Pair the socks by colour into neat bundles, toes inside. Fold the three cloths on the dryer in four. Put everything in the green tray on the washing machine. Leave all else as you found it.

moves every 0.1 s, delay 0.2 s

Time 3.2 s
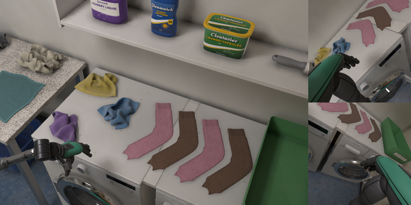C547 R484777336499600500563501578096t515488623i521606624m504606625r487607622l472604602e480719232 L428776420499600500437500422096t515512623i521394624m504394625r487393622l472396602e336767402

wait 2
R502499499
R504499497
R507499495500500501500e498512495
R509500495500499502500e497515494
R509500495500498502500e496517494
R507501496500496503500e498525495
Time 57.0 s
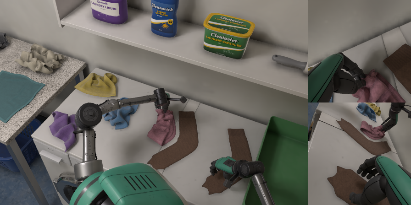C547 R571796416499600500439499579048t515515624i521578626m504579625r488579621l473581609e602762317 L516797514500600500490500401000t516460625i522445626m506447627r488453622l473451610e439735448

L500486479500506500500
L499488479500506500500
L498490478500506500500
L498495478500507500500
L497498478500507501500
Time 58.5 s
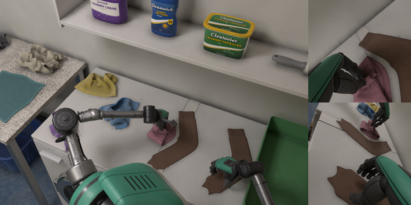C547 R571796416499600500439499579048t515515624i521578626m504579625r488579621l473581609e602762317 L512796482500600500458500409000t516459625i522445627m506447627r488453622l473451610e418738443

L499504497500501500500
hold
hold
hold
L499500499
hold
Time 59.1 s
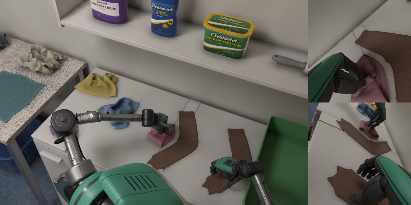C547 R571796416499600500439499579048t515515624i521578626m504579625r488579621l473581609e602762317 L511798480500600500456500410000t516459625i522445627m506447627r488453622l473451610e416740443

hold
L500500500
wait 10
L499500499
L499500498
L498500496
L497500495
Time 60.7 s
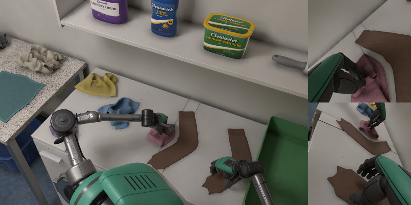C547 R571796416499600500439499579048t515515624i521578626m504579625r488579621l473581609e602762317 L511798480500600500456500410000t516459625i522445627m506447627r488453622l473451610e416740443

L497501494
L497501494
L498500495
L498500497
L499500498501500501500
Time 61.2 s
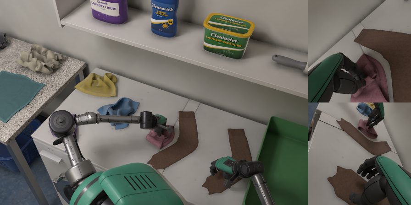C547 R571796416499600500439499579048t515515624i521578626m504579625r488579621l473581609e602762317 L510799477500600500456500410000t516459625i522445627m506447627r488453622l473451610e414741442

hold
hold
L500500500
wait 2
Lt503468483i498519491m498510494r500497500l499497500
Lt501489494i499505497m498499497r500492500l499493500
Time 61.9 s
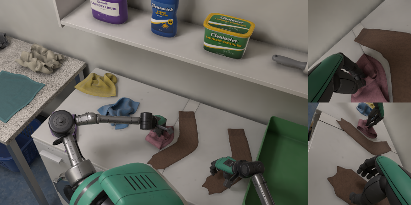C547 R571796416499600500439499579048t515515624i521578626m504579625r488579621l473581609e602762317 L510799477499600500456500410000t516459625i522445627m506447627r488453622l473451610e414740442

Lt499508499i499493499m499489499r500484500l499486500
Lt500513500i500490499m500488499r500488500l500485500
Lt499514501i500491499m500490500r500491500l501490500
Lt500508501i500495500m500493500r500495500l501495500
Lt500502500i500499500r500497500
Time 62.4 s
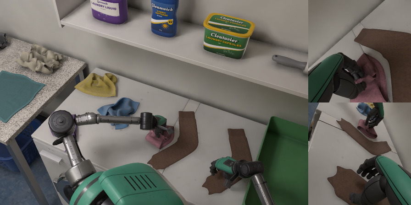C547 R571796416499600500439499579048t515515624i521578626m504579625r488579621l473581609e602762317 L510799477499600500456500410019t515470624i521436625m504436625r488438622l472434610e414740442

Lt500499500
Li500501500m500499501
Lm500500501
Lm500501501
hold
Lm500501500
L499500499m500501500
L498500496m500501500
L496499491499501499500m500501500
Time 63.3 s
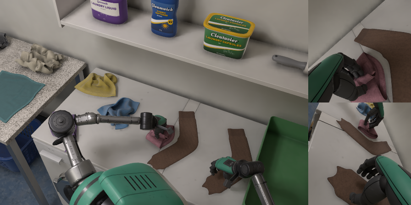C547 R571796416499600500439499579048t515515624i521578626m504579625r488579621l473581609e602762317 L510799477499600500456500410022t515471624i521435625m504434626r488435622l473433610e414741442

L494498487m499501500
L493495485m499501500
L494490485500501500500m500501500
L496485485500503500500
L499481488500505500500
